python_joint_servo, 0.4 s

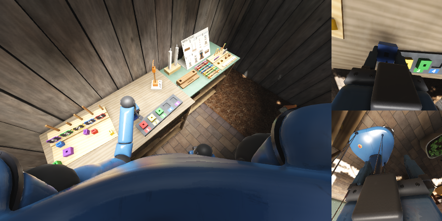R joints -9 -48 135 0 -86 9, 150 -204 856, 1 0 -100, 0 -100 0, 94. L joints -10 5 107 -7 -105 38, 482 173 912, 14 9 -99, 51 -86 -1, 49. Torso joints 741. Base. Camera 94 -9 1649, 47 -7 -88, -14 -99 0
right.servo_j([-0.160, -0.840, 2.350, 0.000, -1.504, 0.161])
right.gripper.move(0.094)
left.servo_j([-0.168, 0.086, 1.871, -0.120, -1.831, 0.669])
left.gripper.move(0.049)
torso.move(0.741)
base.move(0.000, 0.000, 0.000)

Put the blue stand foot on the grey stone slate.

right.servo_j([-0.158, -0.841, 2.350, 0.000, -1.503, 0.159])
left.servo_j([-0.362, 0.249, 1.653, -0.139, -1.801, 0.896])
left.gripper.move(0.039)
